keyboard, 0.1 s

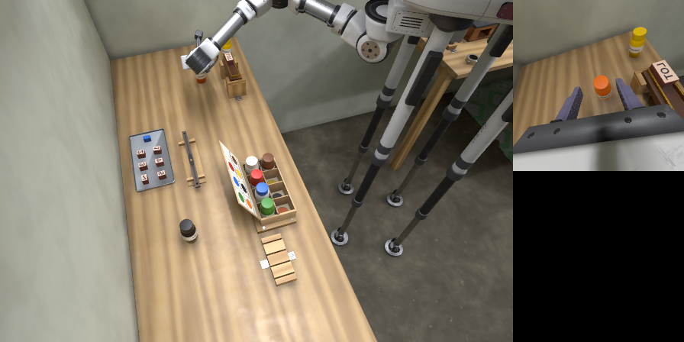R -229 825 1079, -18 59 79, 98 0 22, 62. Base. Camera 1755, 0 82 57, 100 0 0

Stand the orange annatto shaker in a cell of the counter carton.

> a2 f6 w3
